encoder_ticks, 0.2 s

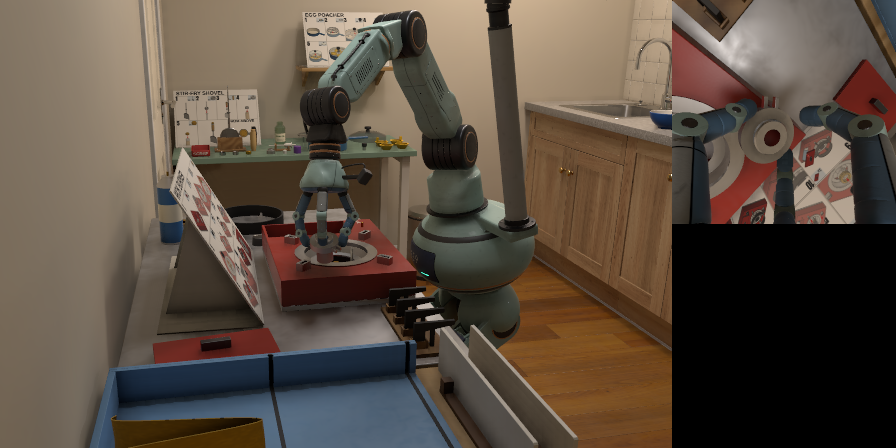R joints -39 26 84 4 47 28, 444 409 147, 11 29 -95, 98 11 14, 51, tips 0 -37 147, 22 13 144, -33 20 147. Torso joints 180. Base. Camera 806 1535 535, -31 -91 -29, -95 32 0
1605,2340,2998,2091,2583,2367,51,0,-37,147,22,13,144,-33,20,147,180,0,0,2048

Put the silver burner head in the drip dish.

1664,2305,3056,2229,2625,2058,36,0,-27,145,23,13,145,-25,10,145,180,0,0,2048
